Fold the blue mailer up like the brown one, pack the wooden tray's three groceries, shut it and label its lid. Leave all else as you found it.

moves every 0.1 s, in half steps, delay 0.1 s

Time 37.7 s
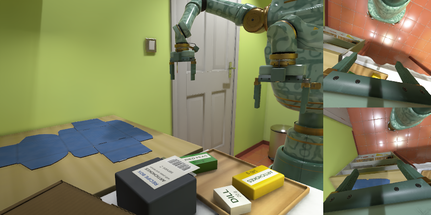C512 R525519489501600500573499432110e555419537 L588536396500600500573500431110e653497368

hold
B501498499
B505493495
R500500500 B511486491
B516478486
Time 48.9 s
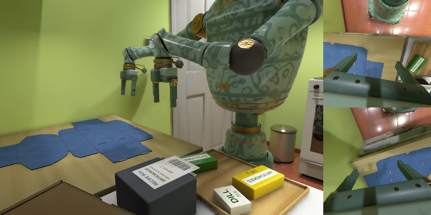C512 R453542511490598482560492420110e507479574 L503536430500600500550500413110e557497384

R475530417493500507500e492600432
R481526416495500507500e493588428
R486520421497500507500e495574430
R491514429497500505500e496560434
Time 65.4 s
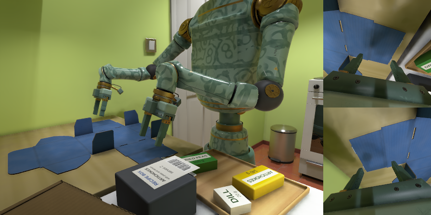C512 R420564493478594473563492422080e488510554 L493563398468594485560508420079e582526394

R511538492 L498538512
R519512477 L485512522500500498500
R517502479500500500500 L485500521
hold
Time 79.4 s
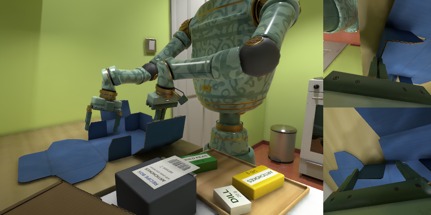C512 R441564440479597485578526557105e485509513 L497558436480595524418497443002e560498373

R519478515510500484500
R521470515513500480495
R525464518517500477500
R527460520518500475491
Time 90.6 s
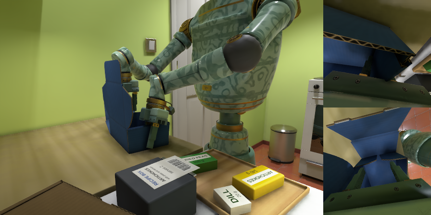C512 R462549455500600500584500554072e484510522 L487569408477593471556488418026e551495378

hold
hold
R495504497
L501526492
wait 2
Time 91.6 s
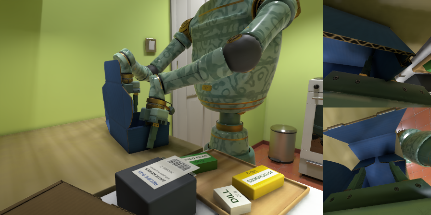C512 R464551458500600500586500550068e485512525 L487569408477593471556488418026e551495378

R495522495
R497518492502500500500e510510488
R497518494
hold
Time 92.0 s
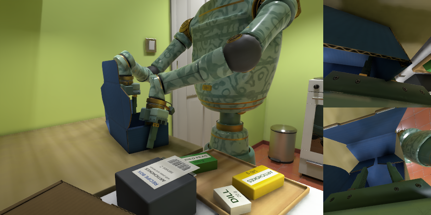C512 R464552457500600501587500550055e486513523 L487569408477593471556488418026e551495379

hold
hold
L493504495494504501497
L490484498494512501497
L487480496492510503500
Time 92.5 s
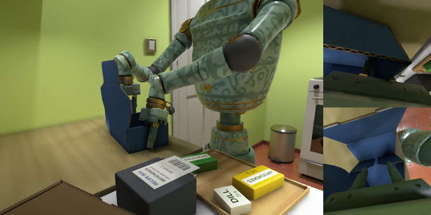C512 R463552457500600500587500550055e486513523 L487568409477593471554488417023e551495378

hold
hold
hold
L500502500500500500500
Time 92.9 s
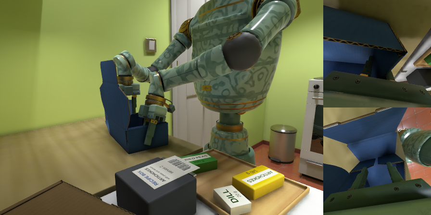C512 R463552457499600500587501550055e486513523 L486566408474592469551486415023e551494378

hold
R502518500502500498494 L500502500500500500490
R502518502 L498504498500500500486
R504518501 L498506498
L498508498
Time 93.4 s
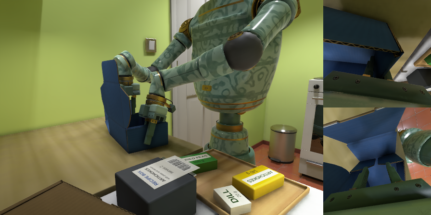C512 R463552457499600500587501550050e486513523 L486565408473592472551489415015e552494377

hold
hold
L499514496495496495508
L499522496
L500526498495498497508
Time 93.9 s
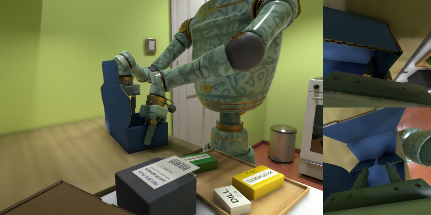C512 R463552457499600500587501550050e486513523 L486566408473592472551489415016e552494377

L500528498
L500524498495498497508
L500522498
L498522498
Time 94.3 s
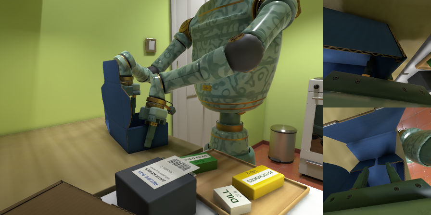C512 R463552457499600500587501550048e486513523 L486568408474592472551488415018e552495378

L498522498496498501510
L498522498496498501507
L498520498
hold
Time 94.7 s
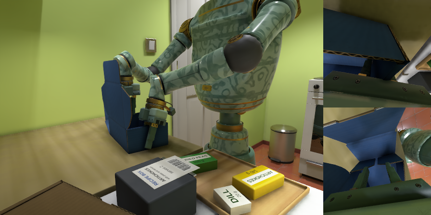C512 R463552457499600500587500550048e486513523 L486569408475592471551488415025e552496378

hold
hold
hold
R501484504497516496500 L498516498
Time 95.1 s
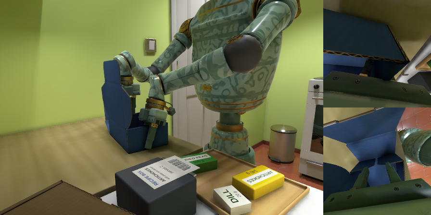C512 R463552457499600500587500550048e486513523 L486569408475593472551488415025e552496378

R497454507495532495500 L498514498
R491426507491538495500
R490422512493538497475
R483434521493540497500
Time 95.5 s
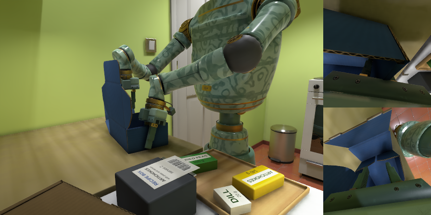C512 R463542458502600497595499530046e480506527 L486569408475593471551487415025e552496378

R477452532493540495500
R472472543493540495500e487484547
R469488547495540495500e497494549
R468500554495538497500e504500554
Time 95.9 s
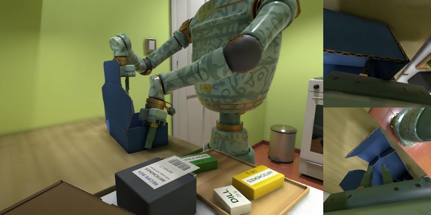C512 R458533465502600492600498502024e476502537 L486569408475592471551487415025e552496378

R463500562493538497500e507498562
R462502567493538497500e510498563
R460502567493540497500e511496559
R463504560495540497500e514496552
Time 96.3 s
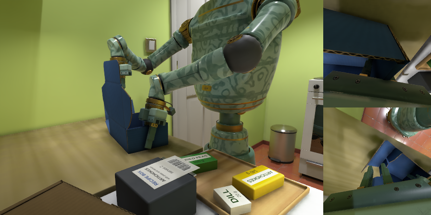C512 R451533478501599487596495473024e478502550 L486569408475592471551487415025e552496378

R468506554495538497500e515498546
R473514549495538497500
R474524542493540497500
R477542536493540497500
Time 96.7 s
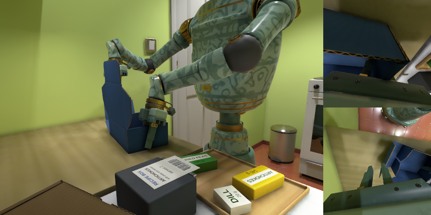C512 R444535489499598483585491448024e481502558 L486569408475592471551487415025e552496378

R481560531493538497500
R487572520495538497500e538538510
R492576511495538497524e538540500
R497572505493538497500e538538498
